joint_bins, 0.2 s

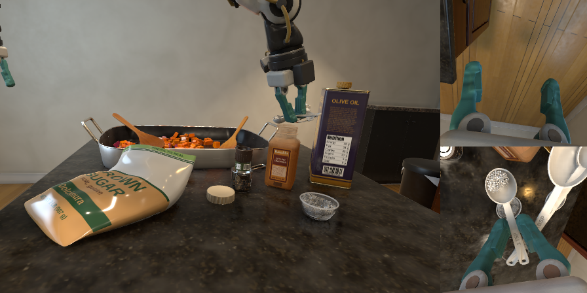R joints 75 49 -26 71 33 48 50, 65 -758 194, 7 -33 -94, 34 -88 33, 8. L joints -28 23 6 104 -3 53 36, 399 -50 206, 0 0 -100, 0 100 0, 72. Torso joints 786. Camera -403 -517 246, 95 -19 -25, -18 -98 6

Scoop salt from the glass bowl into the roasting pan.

103 110 125 157 122 117 141 0 128 128 128 128 128 128 128 255 128
